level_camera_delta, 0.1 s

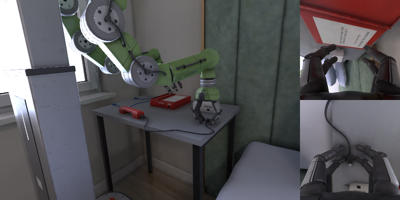R 231 272 698, 0 100 0, -85 0 53, 27, tips 18 -21 147, 18 21 146, -18 21 147, -18 -21 147. L 149 189 1039, 49 83 -27, 49 0 87, 67, tips 18 42 146, 18 -42 147, -18 -42 147, -18 41 146. Base. Camera 1007, -2 23 97, 100 7 0

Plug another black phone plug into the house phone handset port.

R500501500500500500495t500504500i500497500m500496500r500504500 L500500500500500500501t500500500i500499500m500500500r500500500 B500500500
